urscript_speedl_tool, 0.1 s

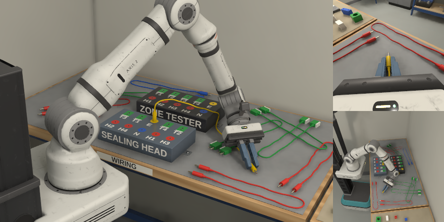R 260 789 1299, 21 56 -80, -96 -1 -26, 11. Base. Camera 805, 1 43 90, 100 -2 0

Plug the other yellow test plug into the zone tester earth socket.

speedl(in_tool([0.038, -0.003, -0.135, -0.14, -0.19, 0.28]), a=5)
rq_move(254)
set_base([0.000, 0.000, 0.00])
